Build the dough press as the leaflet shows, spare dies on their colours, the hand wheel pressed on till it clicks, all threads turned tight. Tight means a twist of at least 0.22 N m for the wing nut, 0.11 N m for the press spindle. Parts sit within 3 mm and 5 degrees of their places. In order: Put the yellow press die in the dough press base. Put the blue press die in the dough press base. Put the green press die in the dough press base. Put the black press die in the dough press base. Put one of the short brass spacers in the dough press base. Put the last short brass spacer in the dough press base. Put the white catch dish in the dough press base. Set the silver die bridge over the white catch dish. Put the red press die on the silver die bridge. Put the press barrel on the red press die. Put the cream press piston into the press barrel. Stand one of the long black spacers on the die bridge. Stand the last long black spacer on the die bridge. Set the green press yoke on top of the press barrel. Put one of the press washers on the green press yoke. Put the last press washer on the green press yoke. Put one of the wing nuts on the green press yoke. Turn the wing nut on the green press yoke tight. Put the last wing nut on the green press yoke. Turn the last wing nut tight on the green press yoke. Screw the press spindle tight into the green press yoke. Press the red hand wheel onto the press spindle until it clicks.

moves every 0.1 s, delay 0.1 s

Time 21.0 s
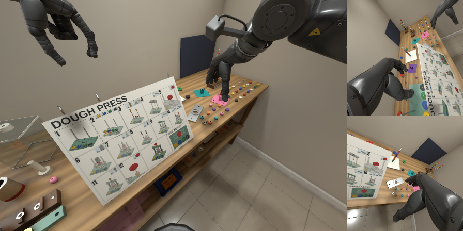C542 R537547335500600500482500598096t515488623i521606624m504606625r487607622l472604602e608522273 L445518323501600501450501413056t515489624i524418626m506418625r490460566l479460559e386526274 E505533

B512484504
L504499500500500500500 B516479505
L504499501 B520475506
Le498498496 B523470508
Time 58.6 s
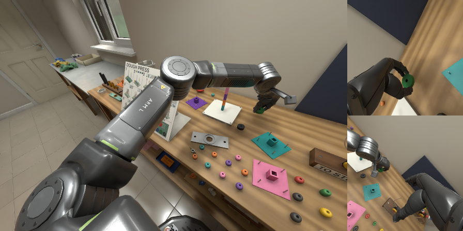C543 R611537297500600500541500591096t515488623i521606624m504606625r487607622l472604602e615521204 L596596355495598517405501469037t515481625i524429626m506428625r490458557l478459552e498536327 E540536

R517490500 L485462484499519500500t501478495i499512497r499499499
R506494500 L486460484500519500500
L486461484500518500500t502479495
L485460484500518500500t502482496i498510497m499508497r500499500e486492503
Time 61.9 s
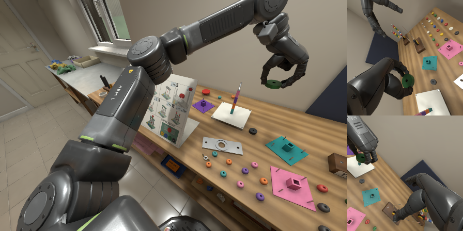C542 R619533298500600500541500591096t515488623i521606624m504606625r487607622l472604602e615520206 L581552337507598516410500543037t516481624i524430625m506428625r490457556l478458551e483525331 E540536

B494556488
B494559487
B493562486
B493567485
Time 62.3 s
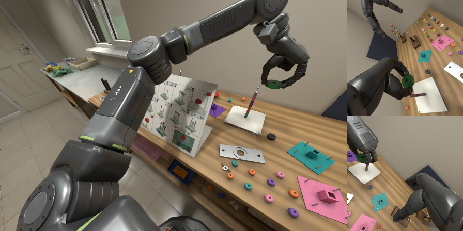C543 R619533298500600500541500591096t515488623i521606624m504606625r487607622l472604602e615520206 L581552337507598516410500543037t515481624i524430625m506428625r490457556l478458551e484525330 E540536

B493568485
R499499500 B492571485
B492571485
B492573485
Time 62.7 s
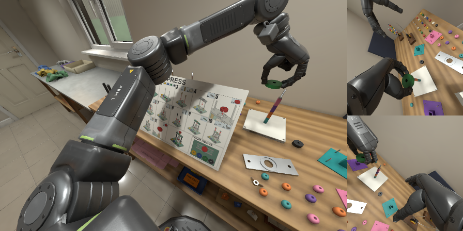C543 R619533298500600500541500591096t515488623i521606624m504606625r487607622l472604602e615520206 L581552337507598516410500543037t515481624i524430625m506428625r490457556l478458551e484525330 E540536

B493574484
B493573484
B492571484
B492571485
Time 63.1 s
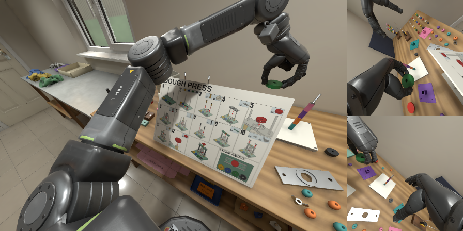C543 R619533298500600500541500591096t515488623i521606624m504606625r487607622l472604602e615520205 L582552337507598516410500543037t515481624i524430625m506428625r490457556l478458551e484525330 E540536

B493570485
B493566486
B493564486
B493561486
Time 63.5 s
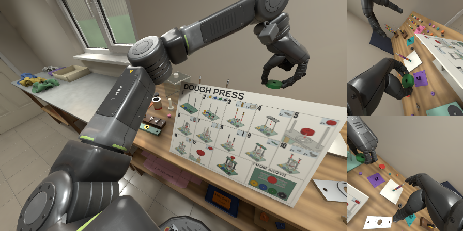C543 R619533298500600500541500591096t515488623i521606624m504606625r487607622l472604602e615520205 L581552337507598516410500543037t515481624i524430625m506428625r490457556l478458551e484525330 E540536

B494557487
B494553489
B495547490
B495542491
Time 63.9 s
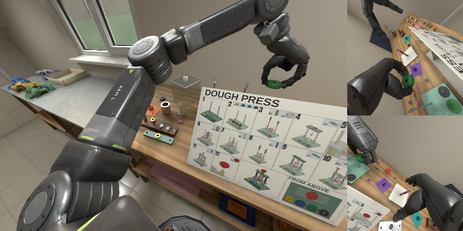C543 R619533298500600500541500591096t515488623i521606624m504606625r487607622l472604602e616520205 L582552337508598516410500543037t515481624i524430625m506428625r490457556l478458551e485525330 E540536

Lt502484497i498509498 B496537492
B497531493
B497526494
B497520496
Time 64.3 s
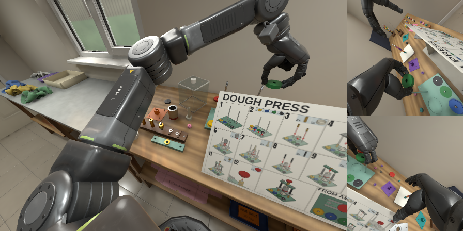C543 R619533298500600500541500591096t515488623i521606624m504606625r487607622l472604602e616520205 L582552337508598516410500543037t515481624i523429625m506428625r490457556l478458551e484525330 E540536

B498514497
B500507498
hold
hold
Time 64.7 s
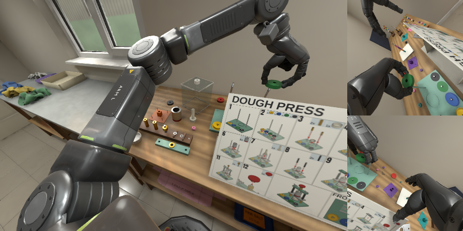C543 R619533298500600500541500591096t515488623i521606624m504606625r487607622l472604602e616520205 L582552337508598516410500543037t515481624i523429625m506428625r490457556l478458551e485525330 E540536

hold
hold
hold
hold
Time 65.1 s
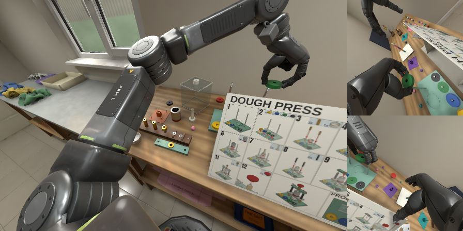C543 R619533298500600500541500591096t515488623i521606624m504606625r487607622l472604602e615520206 L581552337507598516410500543037t515481624i523429625m506428625r490457556l478458551e484525330 E540536

hold
hold
hold
L492494502
L483490507
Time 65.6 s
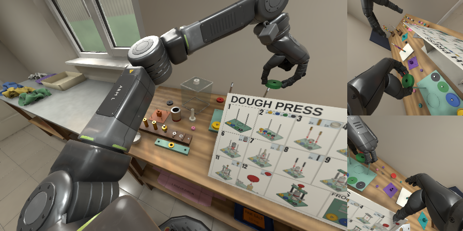C543 R619533298500600500541500591096t515488623i521606624m504606625r487607622l472604602e615520206 L581552337507598516410500543037t515481624i523429625m506428625r490457556l478458551e484525330 E540536

L470490513
L460495518500501500500
L454501522500504500500e464509512
L456508522500508500500e467511510
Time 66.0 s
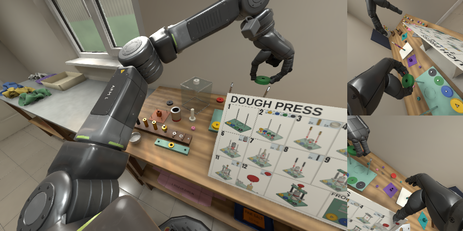C543 R619533298500600500541500591096t515488623i521606624m504606625r487607622l472604602e615520206 L571550342508598516410500543037t515481624i523429625m506428625r490457556l478458551e475526333 E540536

L468517518500513500500
L483524512499517500500t500484497
L493527507499519500500
L497529504500519500500
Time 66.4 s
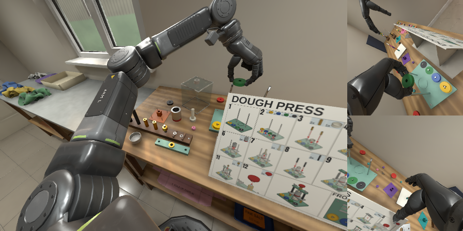C543 R619533298500600500541500591096t515488623i521606624m504606625r487607622l472604602e615520205 L558556349511598514418501558037t515481624i523429625m506428625r490457556l478458551e466532337 E540536

L501535499501518501500
L505541493500517501500e512519501
L511544484500513500500
L515544478500508500500
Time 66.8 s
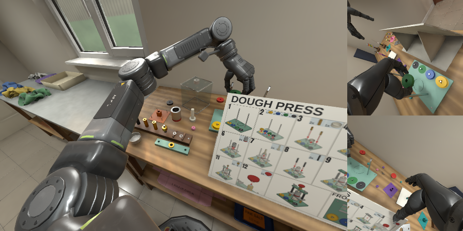C543 R619533298500600500541500591096t515488623i521606624m504606625r487607622l472604602e615520205 L559570349513599511435500576037t515481624i523429625m506428625r490457556l478458551e470540338 E540536

L518543473500504500500
L520540471
L519539471e512516499
L518536473e512514498
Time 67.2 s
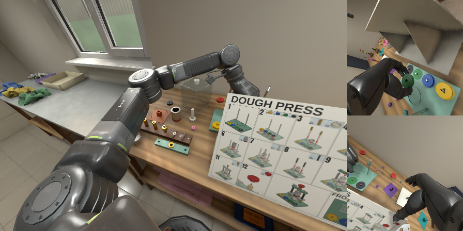C543 R619533298500600500541500591096t515488623i521606624m504606625r487607622l472604602e615520205 L566588340514599510441500581037t515481624i523429625m506428625r490457556l478458551e474548338 E540536

L511530482t501483497e508512498
L505523491t501484497
L501512497t501483497
Lt501484497
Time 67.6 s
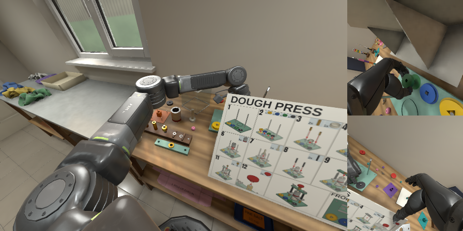C542 R619533298500600500541500591096t515488623i521606624m504606625r487607622l472604602e615520206 L571601332514599510441500581037t515481624i523429625m506428625r490457556l478458551e477554338 E540536

L499499500
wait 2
L499499499
L498499499501500498500
L498500499
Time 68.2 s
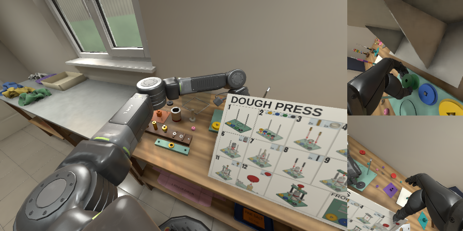C542 R619533298500600500541500591096t515488623i521606624m504606625r487607622l472604602e615520206 L571603332514599510441500581037t515481624i523429625m506428625r490457556l478458551e477555338 E540536

L498501499
L499503499
L499504500
L499504500
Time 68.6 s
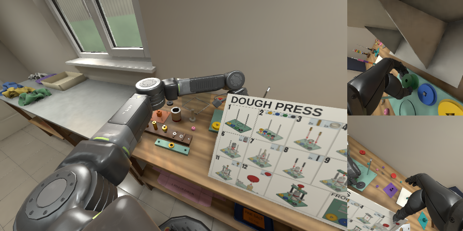C542 R619533298500600500541500591096t515488623i521606624m504606625r487607622l472604602e615520206 L571604332516598511441501581037t515481624i523429625m506428625r490457556l478458551e476555338 E540536

L499504499
L499504499
L499505499
L499504500
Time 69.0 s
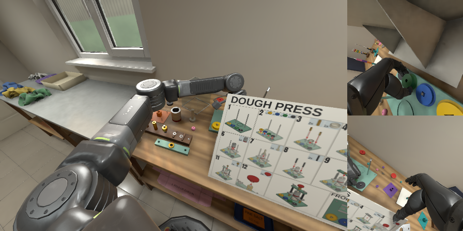C542 R619533298500600500541500591096t515488623i521606624m504606625r487607622l472604602e615520206 L571606332516598510441501581037t515481624i523429625m506428625r490457556l478458551e476557338 E540536

L499504500
L499503500
hold
hold
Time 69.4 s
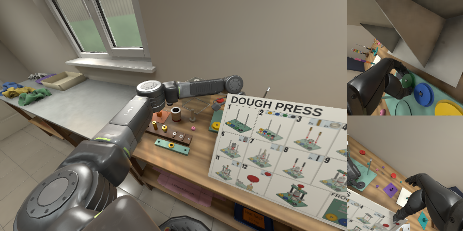C542 R619533298500600500541500591096t515488623i521606624m504606625r487607622l472604602e615520206 L571608332516598510441501581037t515481624i523429625m506428625r490457556l478458551e476558338 E540536

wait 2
L499500499t501488498i499507499m500505499
Lt500496500i500502500m500502500
Lt500501500i500499500m500499500
Lt500501500m500499500
Lt500501500i500498500m500498500
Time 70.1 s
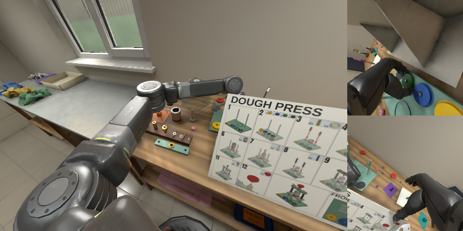C542 R619533298500600500541500591096t515488623i521606624m504606625r487607622l472604602e615520206 L571608332516598510441501581040t514483625i523429626m506427625r490457556l478458551e476558338 E540536

Lt500502500i500497500m500498500
Lt500505500i500492500m500494500r500501501l500501501
L500498500t501506500i500488500m500493500r500501502
L499489500t501503500i500488500r500502506l501502505
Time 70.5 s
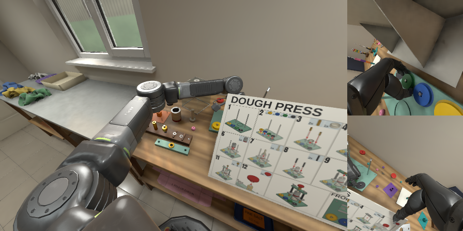C542 R619533298500600500541500591096t515488623i521606624m504606625r487607622l472604602e615520206 L571608332516598510441501581048t514486625i523424625m506423625r490457556l478459551e476558338 E540536

L498476500i501492500m500497500r500501504l501501503
L493461501500499500500i501500500r500503504l501501505e495480502
L485452503500497500500i500503500r500502504l501501504e487475503
L473453506500495500500l501501504e474477504
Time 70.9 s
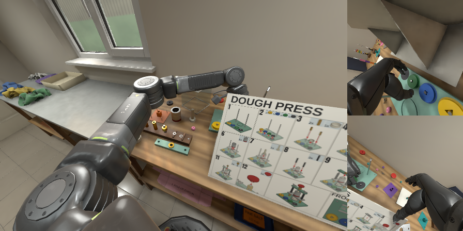C543 R619533298500600500541500591096t515488623i521606624m504606625r487607622l472604602e615520205 L569597333516598511440501580057t515488625i524416625m506418625r490460562l478460556e474553338 E540536

L461459510500492500500l500500502e462482504
L452472513499490500500i500501500r500499501l500500501e452489503
L447481514499489500500r500499501e446493500
L444488515499488500500r500499501e444498497
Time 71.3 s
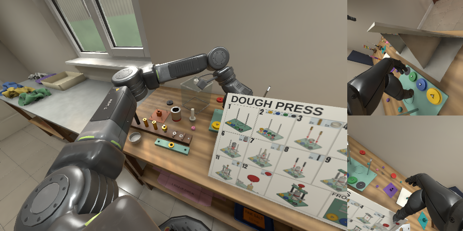C543 R619533298500600500541500591096t515488623i521606624m504606625r487607622l472604602e615520205 L553583337515598512432501573055t515488625i523418625m506418625r490460565l478461559e460546340 E540536

L444491515500488501500e444500493
L445492516500489501500e448501490
L446492518500489501500e450503487
L448492522500488501500e454504485
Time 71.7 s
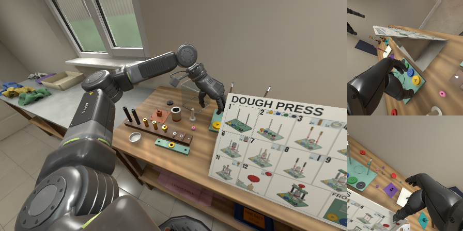C543 R619533298500600500541500591096t515488623i521606624m504606625r487607622l472604602e615520206 L534580343513598514422501562055t515488625i524418625m506418625r490460566l479461559e437545337 E540536

L450492527500487501500e461504485
L454490533500487500500e470503487
L459491539499487500500e479502490
L464491544500487501500e487501493
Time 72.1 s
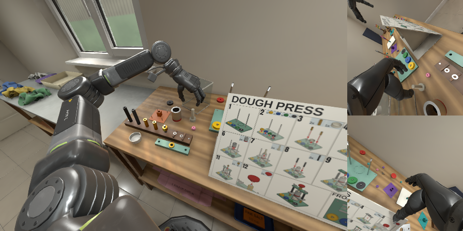C543 R619533298500600500541500591096t515488623i521606624m504606625r487607622l472604602e616520206 L511576356510598516411501546055t515488625i524418625m506418625r490460566l479461559e420547331 E540536

L469491548500488501500e497499498
L473492549500488501500e504498502
L475492550500488500500e507495504
L475494551501488501500
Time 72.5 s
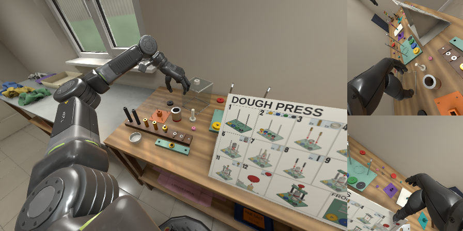C542 R620533298500600500541500591096t515488623i521606624m504606625r487607622l472604602e616520206 L499574376506599516404501530055t515488625i524418625m506418625r490460566l479461559e418547330 E540536

L475497551501488501500
L477509548501489501500
L479523542501490500500
L485538531501493500500
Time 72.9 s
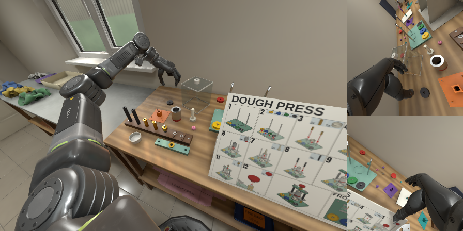C543 R619533298500600500541500591096t515488623i521606624m504606625r487607622l472604602e615520205 L489575396503599517401501514055t515488625i524418625m506418625r490460566l479461559e422546332 E540536

L490548519500495500500
L496553508
L499550502e498514499
L501541499501500500500
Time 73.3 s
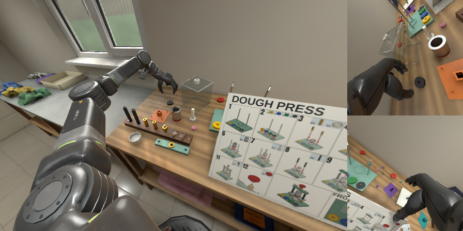C543 R619533298500600500541500591096t515488623i521606624m504606625r487607622l472604602e615520205 L485595403502599516400501508055t515488625i524418625m506418625r490460566l479461559e424552333 E540536

L500530498
L500515498
L500504499
hold
